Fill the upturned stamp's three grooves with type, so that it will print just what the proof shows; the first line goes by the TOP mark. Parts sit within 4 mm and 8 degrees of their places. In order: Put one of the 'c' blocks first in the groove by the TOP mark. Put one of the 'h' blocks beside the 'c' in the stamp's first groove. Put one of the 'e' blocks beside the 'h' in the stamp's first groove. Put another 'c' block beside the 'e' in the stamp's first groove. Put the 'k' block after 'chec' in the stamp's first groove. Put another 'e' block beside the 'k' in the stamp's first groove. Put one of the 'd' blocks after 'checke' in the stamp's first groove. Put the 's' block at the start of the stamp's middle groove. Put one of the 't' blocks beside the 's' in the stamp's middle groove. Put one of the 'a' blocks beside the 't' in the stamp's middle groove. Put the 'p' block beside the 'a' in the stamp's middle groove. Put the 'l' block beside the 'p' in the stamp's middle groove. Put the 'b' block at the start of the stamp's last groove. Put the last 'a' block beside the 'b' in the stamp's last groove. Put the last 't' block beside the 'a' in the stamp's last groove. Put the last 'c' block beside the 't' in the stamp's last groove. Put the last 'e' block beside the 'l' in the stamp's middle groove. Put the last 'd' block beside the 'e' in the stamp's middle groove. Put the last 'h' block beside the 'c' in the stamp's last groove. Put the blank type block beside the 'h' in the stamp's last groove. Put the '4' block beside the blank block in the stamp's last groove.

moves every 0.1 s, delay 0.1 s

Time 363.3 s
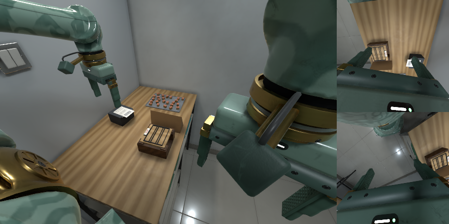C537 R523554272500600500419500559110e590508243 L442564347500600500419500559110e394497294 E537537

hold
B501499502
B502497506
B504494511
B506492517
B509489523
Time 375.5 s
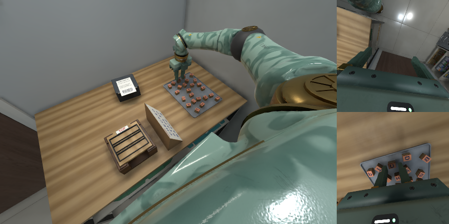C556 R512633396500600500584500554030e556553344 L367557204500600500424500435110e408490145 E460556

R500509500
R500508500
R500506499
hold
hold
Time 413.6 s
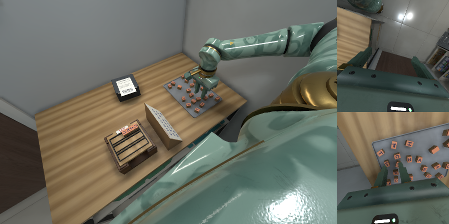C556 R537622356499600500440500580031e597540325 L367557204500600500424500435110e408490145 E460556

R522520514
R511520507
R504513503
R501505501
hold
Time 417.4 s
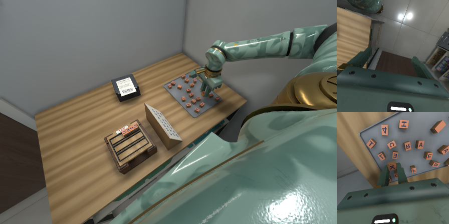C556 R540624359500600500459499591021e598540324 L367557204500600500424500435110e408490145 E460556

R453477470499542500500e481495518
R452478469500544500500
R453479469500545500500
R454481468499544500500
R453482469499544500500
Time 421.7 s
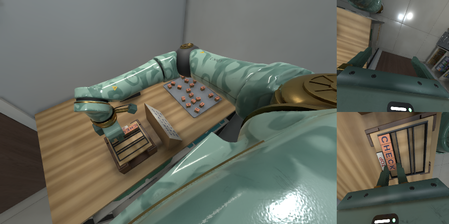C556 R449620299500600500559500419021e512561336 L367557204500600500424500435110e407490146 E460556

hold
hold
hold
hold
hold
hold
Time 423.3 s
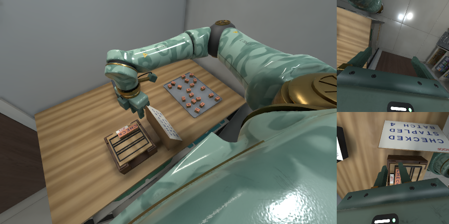C556 R469609320499600500580501440031e535550345 L367557204500600500424500435110e408490145 E460556

R544499547500480499500
R544500548500481500500
R543505547500481500500
R544511547500480500500
R543514547501481500500
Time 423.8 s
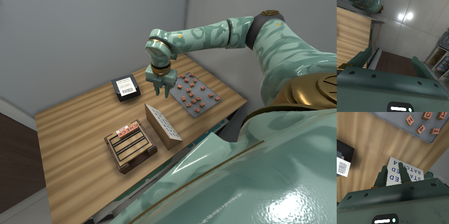C556 R492610346500600499596500472031e562544344 L367557204500600500424500435110e408490145 E460556

R544515548501481499500
R543516547501481499500
R544517548501480500500e517497493
R543518547501480500500
R542518545501481500500
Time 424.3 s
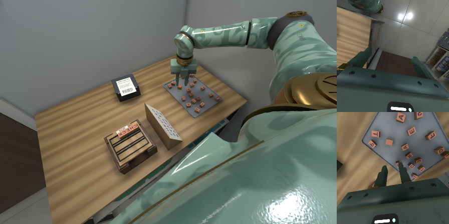C556 R515619371500600500600500507031e576543339 L367557204500600500424500435110e408490145 E460556

R537519540500484500500
R530519533501487500500
R518520521501491499500
R509520510501495499500
R502514503
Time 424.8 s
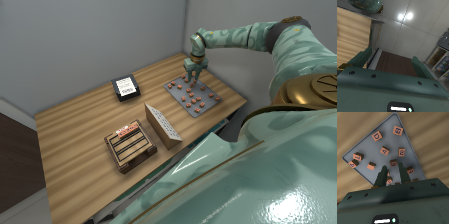C556 R530629388500600499595500530031e577546339 L367557204500600500424500435110e408490145 E460556

hold
R499501500
hold
hold
hold
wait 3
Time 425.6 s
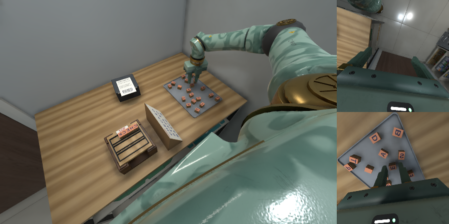C556 R530632389500600500595500531031e575547339 L367557204500600500424500435110e408490145 E460556

R500501497
R499504495
R499506496500499500500
R500507498
R500508500
R500508500
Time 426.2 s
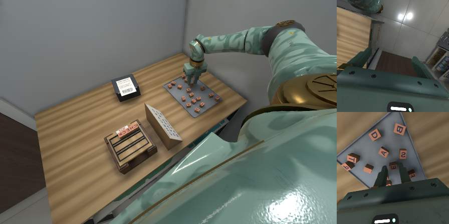C556 R530634387500600500595500531031e575548339 L367557204500600500424500435110e408490145 E460556

R500506499
R501504500
R501502500
hold
hold
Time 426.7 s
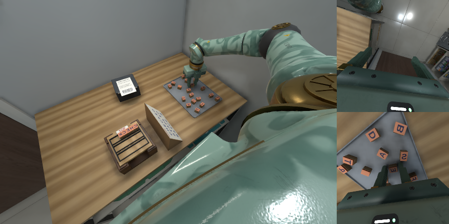C556 R530637387500600500595500531031e574550339 L367557204500600500424500435110e408490145 E460556

R500499500500500500469
hold
hold
hold
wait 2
R500492500
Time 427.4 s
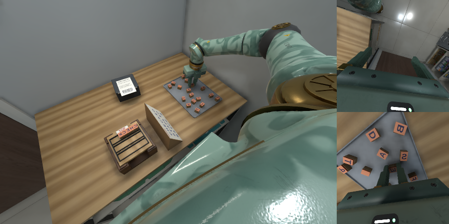C556 R530637387500600500595500531021e574550339 L367557204500600500424500435110e408490145 E460556

R500484499
R496476495500498500500
R491474489500494500500
R480473478500487500500
R469474467499480500500
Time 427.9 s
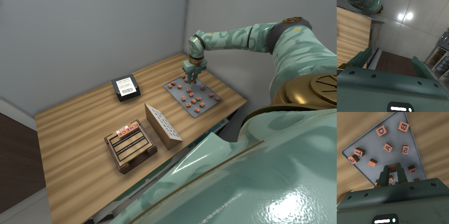C556 R527627384500600501593500537021e577546338 L367557204500600500424500435110e408490145 E460556

R462476460499477500500
R460478457499475500500e491490505
R460479456499474500500
R459479456499474500500
R459481456499474500500
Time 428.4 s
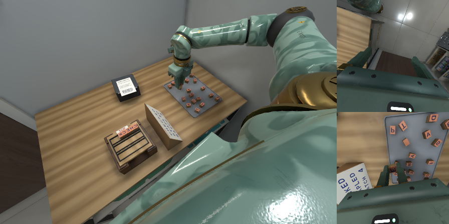C556 R507615363500600501568499573021e575541340 L367557204500600500424500435110e408490145 E460556

R459482456499474500500
R459483456499474500500
R459484456499474501500
R459490456500474501500
R459497456500474500500
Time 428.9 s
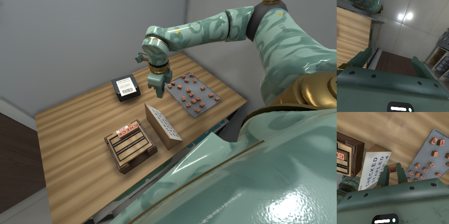C556 R486606339500600500527500596021e560539345 L367557204500600500424500435110e408490145 E460556

R460500457499475500500
R460500456499475500500
R460499457500474501500
R460500457500474501500
R460503457499475501500
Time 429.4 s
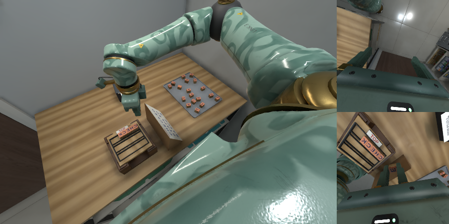C556 R465606316500600501480499598021e533538346 L367557204500600500424500435110e408490145 E460556

R461507458499476500500
R466509464500478501500
R473510471500482501500
R483512481500489501500
R491513490500495500500
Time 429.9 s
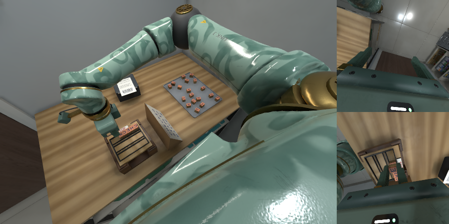C556 R447610297500600500444500583021e508540338 L367557204500600500424500435110e408490146 E460556

R497509497500498500500
hold
hold
hold
R500500500
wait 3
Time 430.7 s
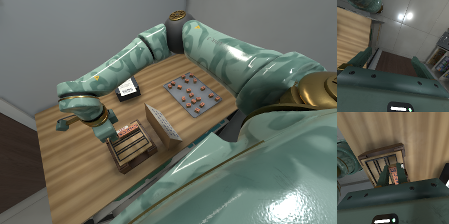C556 R446613296500600500442500581021e505542335 L367557204500600500424500435110e408490145 E460556

R501501501
R501503501
R501506501
R501508501
R502509501
R502508501
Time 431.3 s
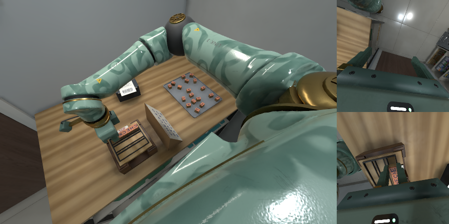C556 R446616296500600500442500581021e505543336 L367557204500600500424500435110e408490145 E460556

R502508500
R501509500
R501511500
R501513500
R501512500
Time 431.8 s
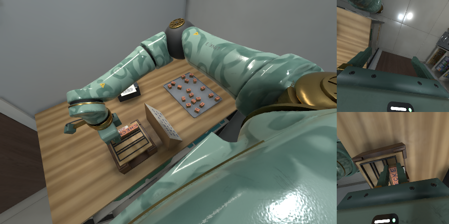C556 R446620297500600500442500581021e505546336 L367557204499600500424500435110e408490146 E460556

hold
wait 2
R501506500
R501501500499500500510
R501500500499500500505
R500499500
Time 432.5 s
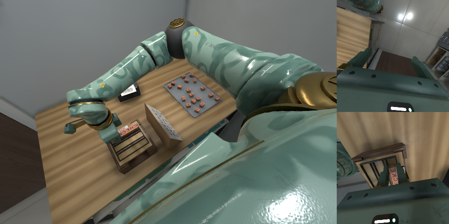C556 R447620296500600500442500581031e505546336 L367557204500600500424500435110e408490145 E460556

hold
hold
hold
R501493500
R501487500
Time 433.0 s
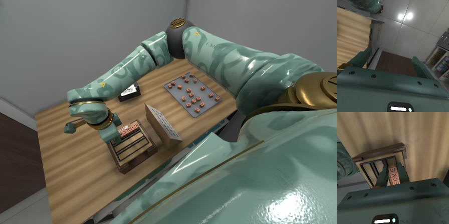C556 R446620296500600500442500581026e505546336 L367557204500600500424500435110e408490145 E460556

R504484504500502500500
R508484511500505500505
R518485526500511500500
R527487539500517500500
R533489547500521500500
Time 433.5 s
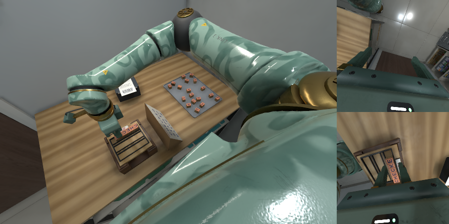C556 R450612302500600500448500586031e512541339 L367557204500600500424500435110e408490146 E460556

R535491549500522499500
R536495550500522499500
R536499550500522500500
R535500551500522500500
R536500552501523499500
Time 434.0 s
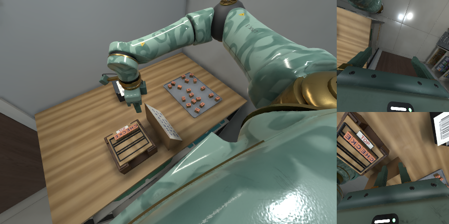C556 R468609328499600500485500599031e538539346 L367557204500600500424500435110e408490145 E460556

R535500551501523499500
R535501551501522499500
R536505551500522500500
R536510551500523500500
R535514551501522500500
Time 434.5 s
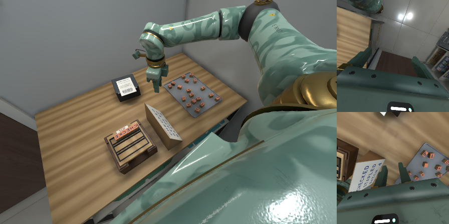C556 R486610356500600500526500596031e557539345 L367557204500600500424500435110e408490145 E460556

R535515552501522499500
R536517551501522499500
R535517552501523500500
R535518552501522500500
R534518550501521500500
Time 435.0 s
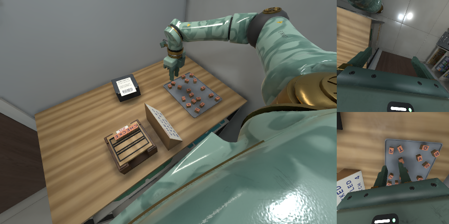C556 R505618383500600499563500577031e563543344 L367557204500600500424500435110e408490145 E460556

R529519543501519500500
R523519535501515500500
R514521522501510500500
R507521512501505499500
R502514505
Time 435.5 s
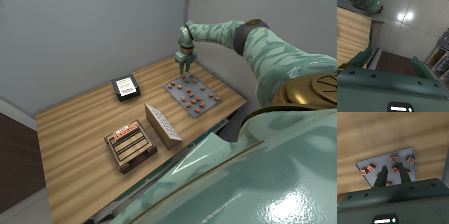C556 R519628403500600499584501554031e556550344 L367557204500600500424500435110e408490145 E460556

R499505501
hold
hold
hold
hold
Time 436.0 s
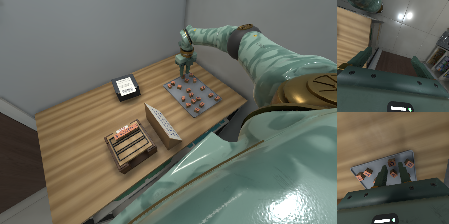C556 R519632404500600500585500553031e553553344 L367557204500600500424500435110e408490145 E460556

R500500500
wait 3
R500503499
R499507499500501500500
R499509499
R500510499
R501509500
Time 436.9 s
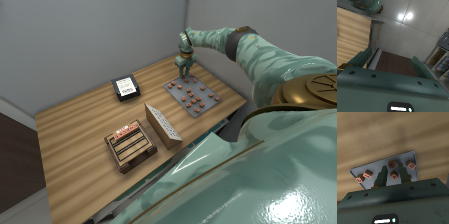C556 R519634404500600500585500553031e551554344 L367557204500600500424500435110e408490145 E460556

R501506500
hold
hold
hold
R500500500500500500469
